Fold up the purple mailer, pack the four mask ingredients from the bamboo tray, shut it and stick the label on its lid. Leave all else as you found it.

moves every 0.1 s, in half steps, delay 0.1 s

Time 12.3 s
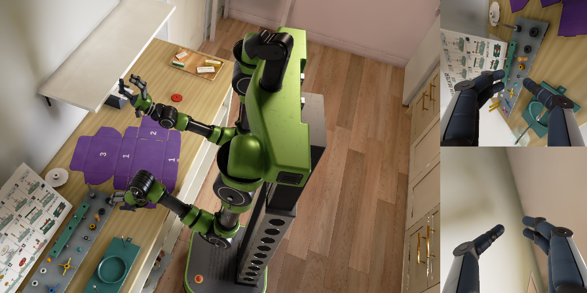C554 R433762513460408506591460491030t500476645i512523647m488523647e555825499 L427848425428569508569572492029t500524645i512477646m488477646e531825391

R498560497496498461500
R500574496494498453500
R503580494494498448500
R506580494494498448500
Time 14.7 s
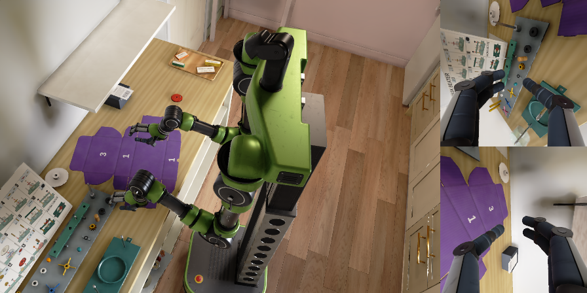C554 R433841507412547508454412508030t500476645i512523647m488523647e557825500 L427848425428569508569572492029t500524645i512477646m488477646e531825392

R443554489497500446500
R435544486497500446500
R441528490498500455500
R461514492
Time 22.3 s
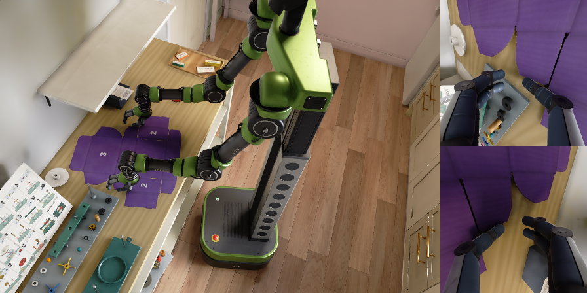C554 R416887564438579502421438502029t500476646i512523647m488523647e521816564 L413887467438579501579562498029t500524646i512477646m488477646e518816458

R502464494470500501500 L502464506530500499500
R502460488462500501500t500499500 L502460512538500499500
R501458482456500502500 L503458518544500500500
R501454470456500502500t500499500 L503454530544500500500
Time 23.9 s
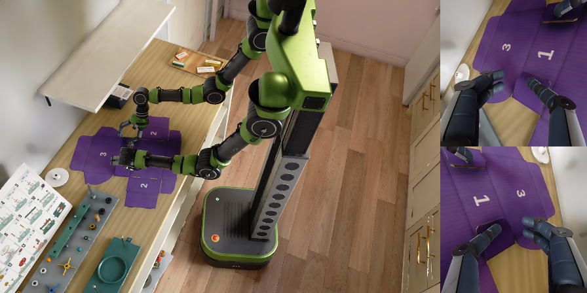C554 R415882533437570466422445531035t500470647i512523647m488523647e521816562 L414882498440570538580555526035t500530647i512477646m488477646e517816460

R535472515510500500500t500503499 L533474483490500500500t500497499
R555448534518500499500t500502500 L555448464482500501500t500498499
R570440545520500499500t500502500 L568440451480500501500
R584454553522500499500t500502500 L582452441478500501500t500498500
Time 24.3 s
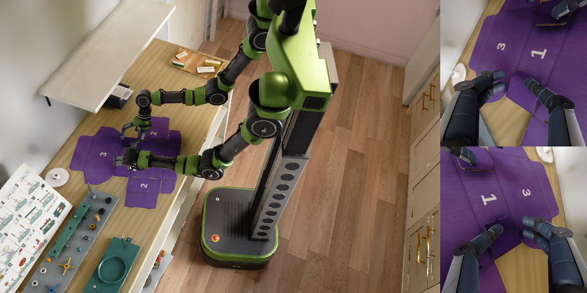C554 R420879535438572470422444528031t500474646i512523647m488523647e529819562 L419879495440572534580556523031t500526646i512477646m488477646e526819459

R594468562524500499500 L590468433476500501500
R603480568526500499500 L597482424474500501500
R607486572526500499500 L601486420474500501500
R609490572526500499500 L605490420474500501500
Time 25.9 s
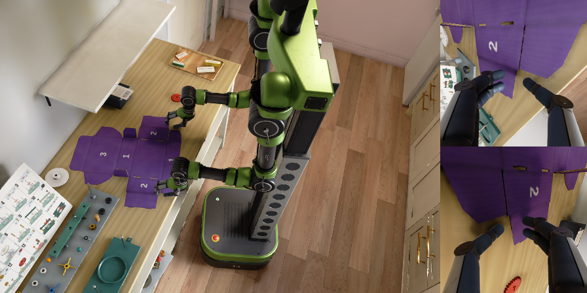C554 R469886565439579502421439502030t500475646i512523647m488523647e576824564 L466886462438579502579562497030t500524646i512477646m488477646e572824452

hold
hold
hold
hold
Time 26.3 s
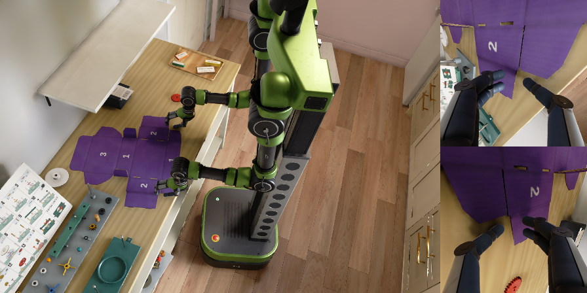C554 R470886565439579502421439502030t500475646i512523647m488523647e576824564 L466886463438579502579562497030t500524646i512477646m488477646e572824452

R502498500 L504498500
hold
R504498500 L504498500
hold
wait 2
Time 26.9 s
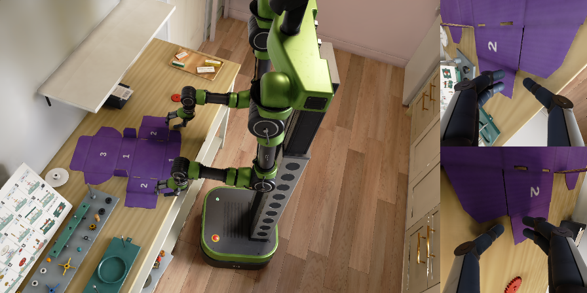C554 R470886565439579502421439502030t500475646i512523647m488523647e576824564 L467886463438579502579562497030t500524646i512477646m488477646e573824452

R502504492500502500500 L500504506
R503506484 L498508512
R503506478 L501508518
R501504478 L501504518
R501502484 L503502514
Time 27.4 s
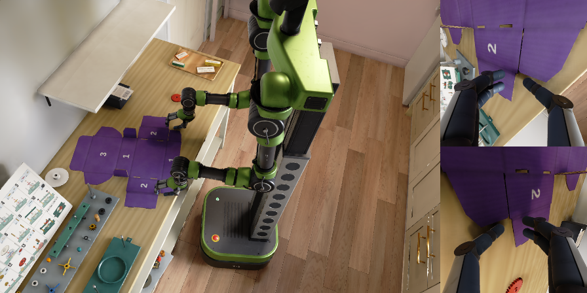C554 R470887563439579502421439503029t500476646i512523647m488523647e576824564 L466887464438579502579562497029t500524646i512477646m488477646e572824452

R502500490498500502500t500499500 L502498508502500500500t500501500
R502490494490500502500 L502490506510500500500
R502478494480500501500t500498500 L502478504520500499500
R500468494472500501500 L502468506528500499500
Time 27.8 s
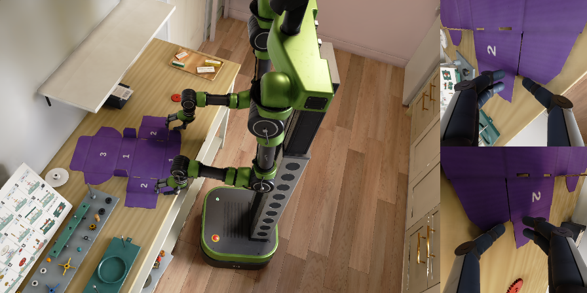C554 R470887562438579502421438503029t500477646i512523647m488523647e576824565 L466887465438579502579562497029t500524646i512477646m488477646e572824452

R502462492466500501500 L502462508534500499500
R501460486460500502500t500498500 L503460514540500498500
R501458480454500502500 L501458520546500498500t500503500
R499454466458500502500t500495501 L501454534542500498500t500505501
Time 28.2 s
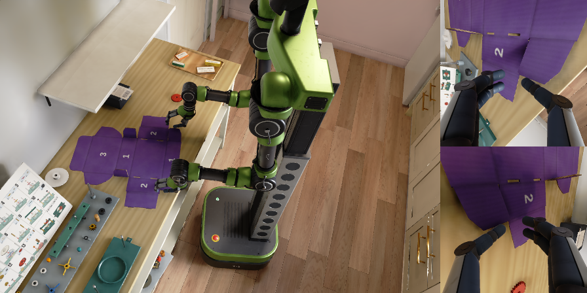C554 R470880562438578488422440514026t500480644i512523647m488523647e577824562 L467881465439578516579560509025t500520644i512477646m488477646e573824454

R496452450466500503500t500493502 L500452550534500499500t500507502
R493456432476500503500t500491503 L501454568524500499500t500509502
R495466418482500501500t500490503 L501466582518500499500t500509503
R495484408484500501500t500489503 L501484592514500499500t500510503
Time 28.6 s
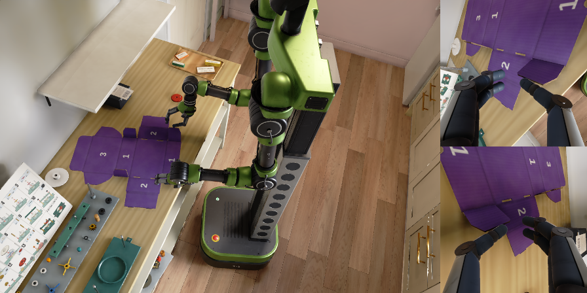C554 R470873556437574476422442524025t500481643i512523647m488523647e577824562 L467873471440574529580557518024t500519644i512477646m488477646e572824454

R494504406486500501500t500489503 L504504594514500499500t500511503
R495528412488500500500t500488504 L503528588512502500500t500511503
R497548420490500500500t500487504 L503548578512500500500t500512503
R497560432490500500500 L503560568510500502500
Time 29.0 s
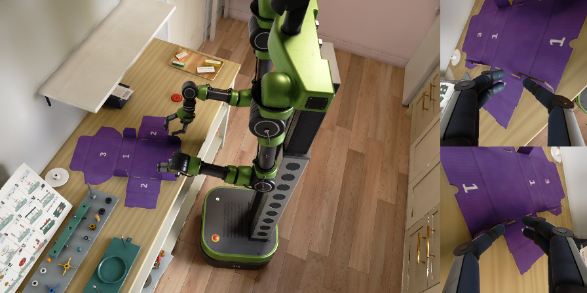C554 R469873539437572470422444529034t500472647i512523647m488523647e576824565 L467873488440572535580555523033t500528646i512477646m488477646e572824451

R502566444490500500500t500497500 L504566556510500502500t500502501
R503558462492500500500t500501500 L505558538508502500500t500499500
R501534478t500502499 L503534522504502500500t500498500
R492478494506500502500t500504499 L492478506494500500500t500497499
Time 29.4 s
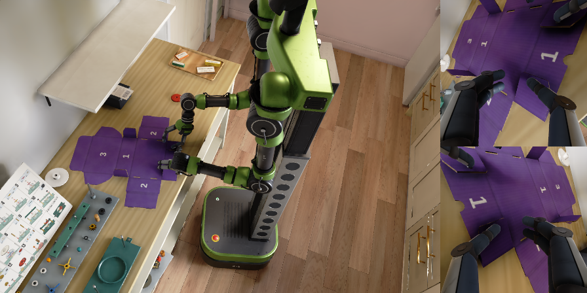C554 R469882531437570467422446532037t500469647i512523647m488523647e575824566 L467882496440570538580555525036t500531647i512477646m488477646e570824451

R480428507518500499500t500502499 L480426497482500501500t500498499
R472394513524500501500t500503500 L472392489476500503500t500497499
R473390519526500499500t500503500 L471390481474500501500
R477414531524500499500t500503500 L475414471476500501500t500498500
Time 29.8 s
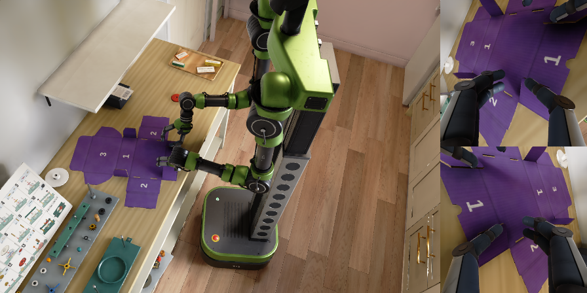C554 R466875531437572471422443528032t500473646i512523647m488523647e573825566 L465875496440572534580556521032t500527646i512477646m488477646e568825451

R480438545522500499500t500502499 L476438457478500501500t500498500
R479466575524500499500 L475466429476500501500
R476482601526500499500 L468484401474500501500
R473494621528500499500 L465496381472498501500
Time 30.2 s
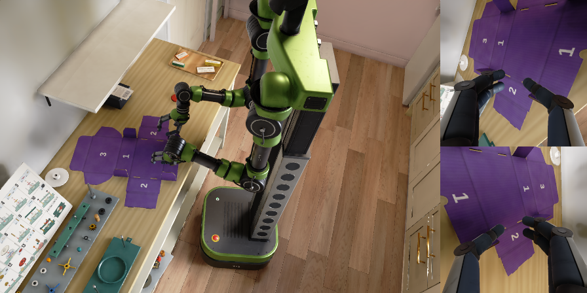C554 R463863538438576481422441520029t500476645i512523647m488523647e568825565 L461863490440576524580559514030t500524646i512477646m488477646e563825452

R473504627530500499500 L463504373470498501500
R477518623530500499500 L467518377470498501500
R482534617530500499500 L472534383470500501500
R486554615532502499500 L478552387470500501500
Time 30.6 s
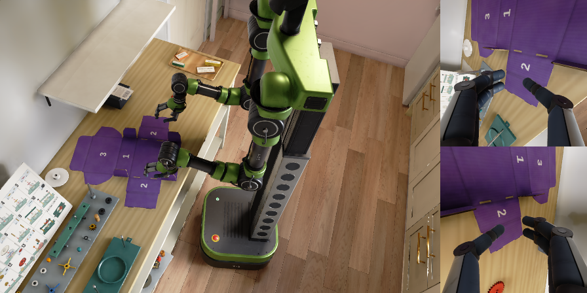C554 R458864558438578492422439510029t500476645i512523647m488523647e563825564 L455864470439578512579561505029t500524646i512477646m488477646e559825454

R488566613532502499500 L480566389468500501500
R490574606532502499500 L482574395468500501500
R492574596528500499500 L484574405472500501500
R495576570520500499500 L489576430480500503500
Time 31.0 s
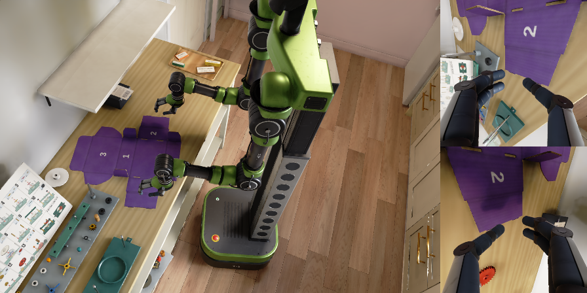C554 R455875578439579508421439499029t500476645i512523647m488523647e561825564 L450875450439579497579561493029t500524646i512477646m488477646e556825454

R498576544512500502500 L494576456488498502500
R501556520 L499556480
hold
R502510502502500500500 L502510498498500500500
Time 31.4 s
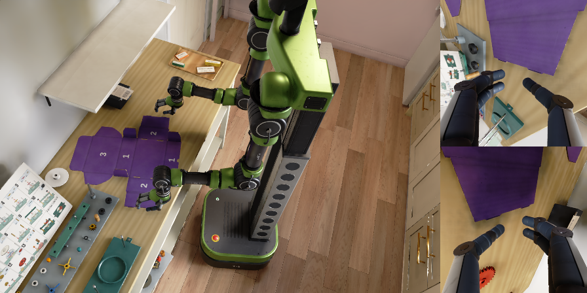C554 R454885586439578513421439495029t500476645i512523647m488523647e560825564 L449885442438578492579561489029t500524646i512477646m488477646e556825454

hold
hold
hold
R500502490 L500502508
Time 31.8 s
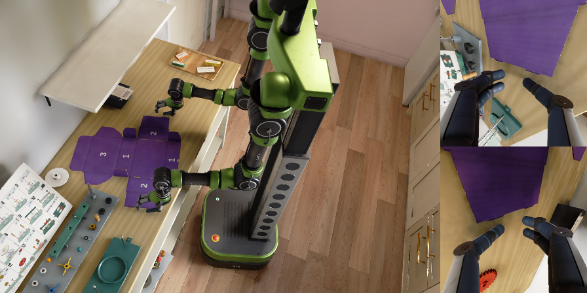C554 R454887586439578513421439494029t500476645i512523647m488523647e560825564 L449887442438578491579561489029t500524646i512477646m488477646e556825454

R497504482 L503504516
R499504478 L503504522
R499502478 L503502522
R501502484 L503502518t500501500
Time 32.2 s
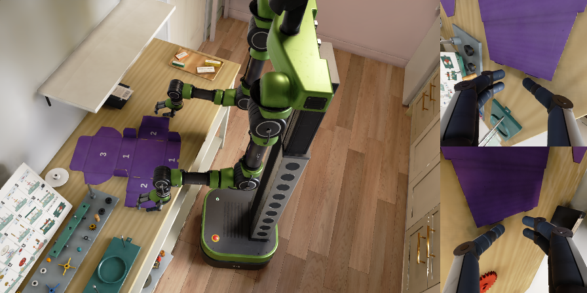C554 R454887584439578514421439494029t500477645i512523647m488523647e559825564 L449887444438578491579561489029t500523646i512477646m488477646e556825454

R502500492496500500500 L502500510502500500500
R502492496484500501500t500498501 L502492504516500499500
R502484500468500501500 L502482500532500499500t500502500
R502476500458500502500t500498501 L500474498544500498500t500502500
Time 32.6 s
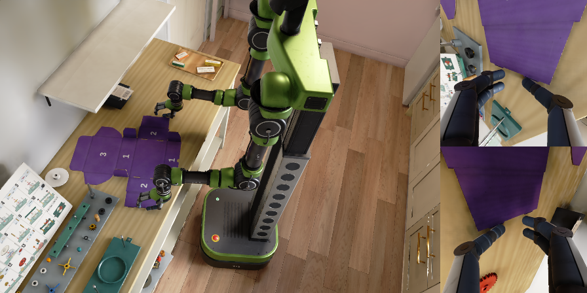C554 R454887583439578513421439495028t500477645i512523647m488523647e559825564 L449887445438578491579561489028t500523645i512477646m488477646e556825454

R502472500452500502500 L500470500548500498500
R502472498450500502500 L502472502550500498500
R502476494448500502500 L502476506550500498500
R500478492448500502500 L502480508552500500500t500502501
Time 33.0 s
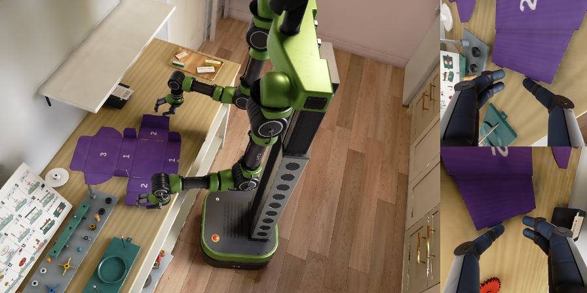C554 R454883584438579495421439509029t500477646i512523647m488523647e558825565 L449883444439579510579561503028t500523645i512477646m488477646e554825453

R500480490448500502500 L500480508552500500500
R500482488448500502500t500495501 L500482510552500500500t500506502
R500482488452500502500t500493502 L500482512548500498500
R500488488464500501500t500491502 L500488512536500499500t500508503
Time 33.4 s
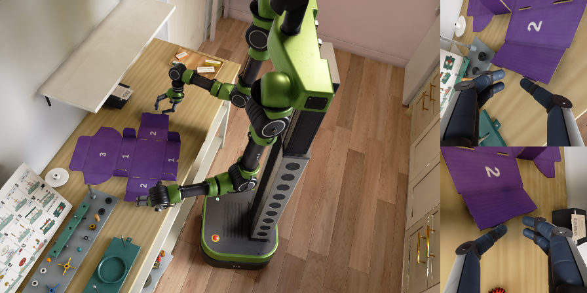C554 R454879584438574474422443525025t500481644i512523647m488523647e554825568 L449879444440574530580557519025t500519644i512477646m488477646e550825451

Rt500490503 Lt500510503
Rt500489503 Lt500510503
Rt500488503 Lt500511503
Rt500488503 Lt500512503
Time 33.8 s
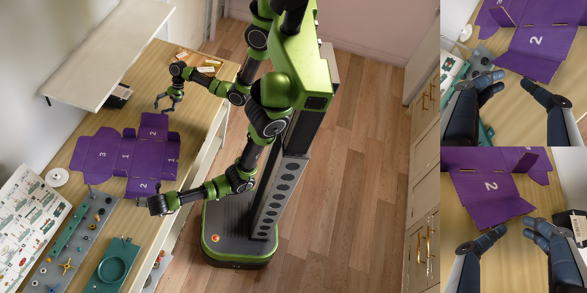C554 R454877583437569464422447533025t500480644i512523647m488523647e552824569 L449877445440569541580553528025t500520644i512477646m488477646e548825450

Rt500487503
R502500490492500500500t500486503 L502498510508500500500t500513503
R501492486484502499500 L503490514518496497500t500514503
R501486482474506497500t500485503 L503484518528492495500
R501484478466512493500 L503484520536488491500t500515503
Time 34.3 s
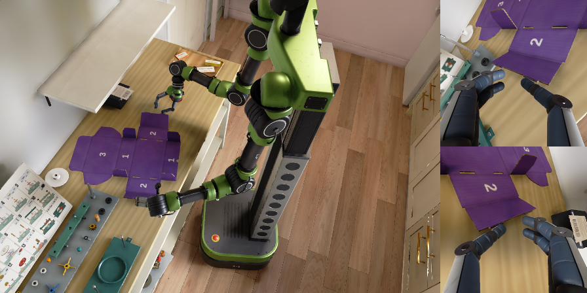C554 R453876582437568462422447535027t500479645i512523647m488523647e551824570 L449876446440568543580552530026t500521645i512477646m488477646e548825449

R503486476460516492500t500485503 L505486522538486489500
R503490474458518488500 L505490524539484485500t500514503
R505492472459518486500 L507494526539482485500
R505496472459518486500 L507498526539482483500
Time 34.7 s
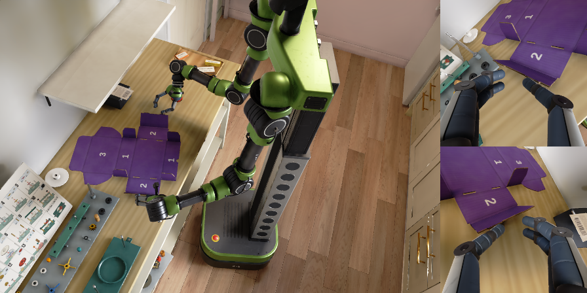C554 R453873579436562454424459550029t500476645i512523647m488523647e550824571 L449873449440562551580541545029t500524646i512477646m488477646e546824448

R505500476467514487500 L507500524531486485500
R505502484478510491500
Rt500497501 L504500508510496496500t500507501
Rt500499500 Lt500505500
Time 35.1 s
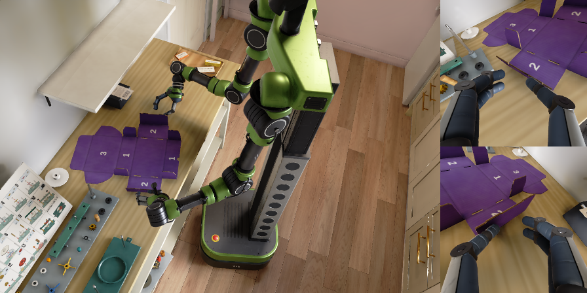C554 R453873576437557448426475563039t500467647i512523647m488523647e549824572 L449872452441557556578525557035t500530647i512477646m488477646e546824448

Rt500502500 Lt500503500
Rt500503499 Lt500501500
Rt500504499 Lt500500499
Rt500504499 Lt500499499
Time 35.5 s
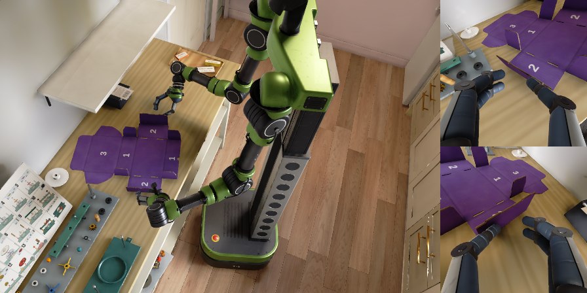C554 R454873575437557447426477564036t500469647i512523647m488523647e549824572 L449872453441557557578523558036t500530647i512477646m488477646e546824448

Rt500504499 Lt500498499
Rt500503499 Lt500498500
Rt500502500 Lt500498500
Rt500501500 Lt500498500
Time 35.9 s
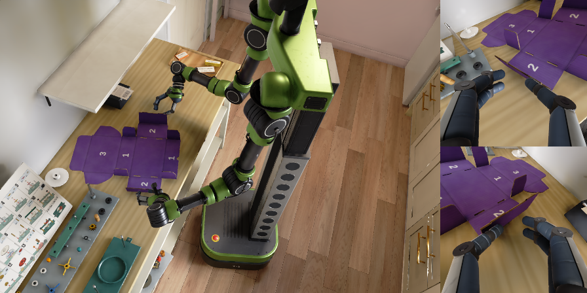C554 R454873575437557447426477564031t500475646i512523647m488523647e549824572 L449873453441557557578523558033t500527646i512477646m488477646e546824448

Rt500501500 Lt500498500
hold
hold
Rt500499500
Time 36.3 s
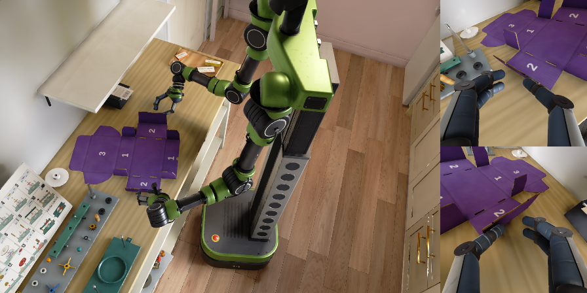C554 R454873575437557447426477564028t500477645i512523647m488523647e549824572 L449873453441557557578523558029t500524645i512477646m488477646e546824448

hold
R498496492500502500500 L500496512500496500500
R491490484500504498500t500498501 L499492528500488498500
R491486472502510498500 L500488542498482496500
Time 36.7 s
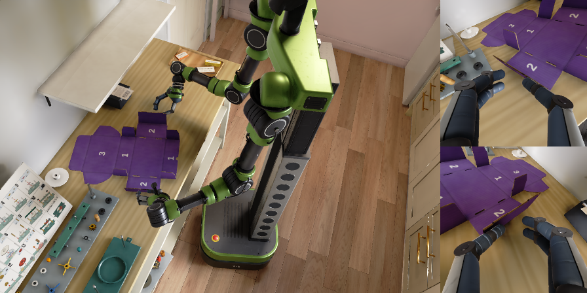C554 R453872575437557448427477564028t500477645i512523647m488523647e549824572 L449872453440557557578523559028t500523645i512477646m488477646e546824448

R495486466504514498500 L502486550496480496500
R499488464504518498500 L504486548494480498500
R503486464502518498500t500498500 L508486544496482500500t500502501
R503486464500520500500 L508486542500482500500
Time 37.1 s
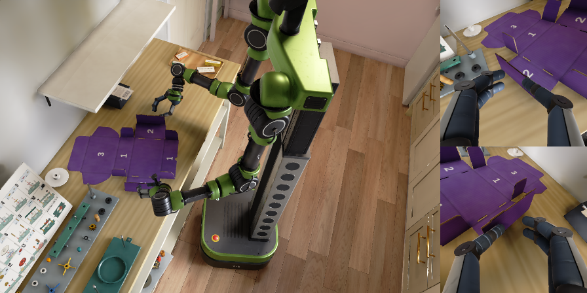C554 R452871570434559454431477569029t500477646i512523647m488523647e553825569 L449870461436559548571523566028t500523645i512477646m488477646e552825451

R505486462498520500500t500497500 L510484542502480500500t500503501
R504486460498522502500 L510482544504478502500
R504486460496522504500t500497501 L512484544506476504500
R507486462494524504500 L512486544506476504500
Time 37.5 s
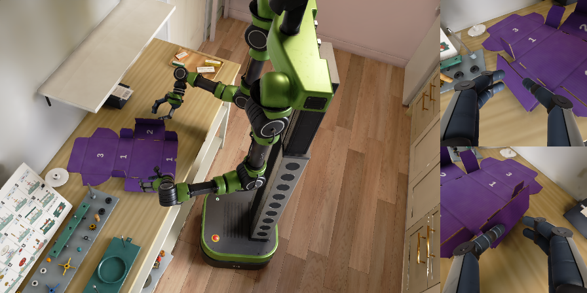C554 R452868564429559461440477576030t500476645i512523647m488523647e559825565 L450868467431559541563523574030t500524646i512477646m488477646e560825454

R507486462494524506500 L512488542506476506500t500500499
R507490468494518504500 L509490534506482504500t500499499
hold
R502496492498504502500t500499500 L502498508502496502500
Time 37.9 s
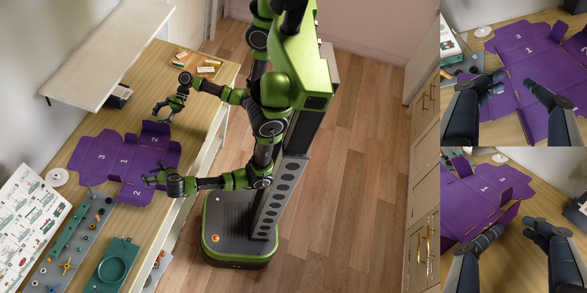C554 R453866558423556469450479584031t500475646i512523647m488523647e568825562 L452866474424556534553521582030t500525645i512477646m488477646e569825456

Rt500501500
hold
hold
hold
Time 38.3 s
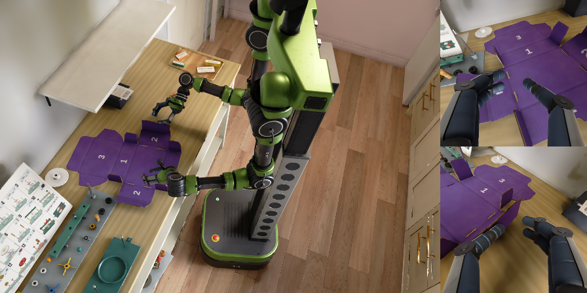C554 R453866558423556469451479584030t500476646i512523647m488523647e568825562 L451866474424556533552522583030t500524645i512477646m488477646e569824456

R502464502499506486500 L507496480510494490500
R502434504499512474500t500499500 L510494460519490479500
R500420500499516464500 L514492443527486471500
R502434492498518460500 L514494437531484469500
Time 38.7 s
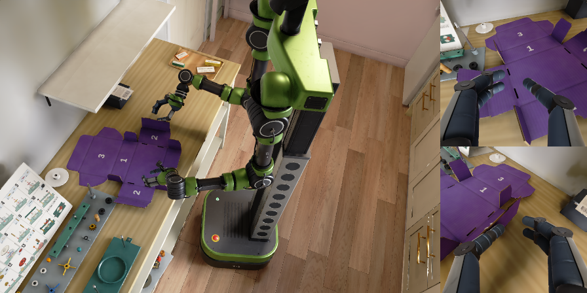C554 R453859559428564472453484587030t500476646i512523647m488523647e567825563 L453866470428560535550510586030t500524645i512477646m488477646e567825456

R501454476498518458500 L514494435533484469500
R500468460498520458500 L514494435535484469500
R501482432500520458500 L514496433535484471500
R501488408500522460500 L511500432535484471500
